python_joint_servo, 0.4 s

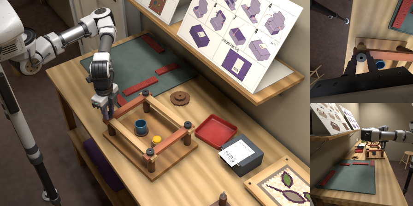R joints -10 93 82 134 83 93 119, 426 -293 945, 0 -1 -100, 90 44 0, 28. Torso joints 638. Base. Camera 49 -1279 2018, 37 61 -70, 83 -55 -4
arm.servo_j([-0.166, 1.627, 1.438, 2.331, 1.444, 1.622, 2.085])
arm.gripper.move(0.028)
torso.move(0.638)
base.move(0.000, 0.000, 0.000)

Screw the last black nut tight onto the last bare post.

arm.servo_j([-0.157, 1.602, 1.437, 2.328, 1.462, 1.646, 2.716])
arm.gripper.move(0.016)
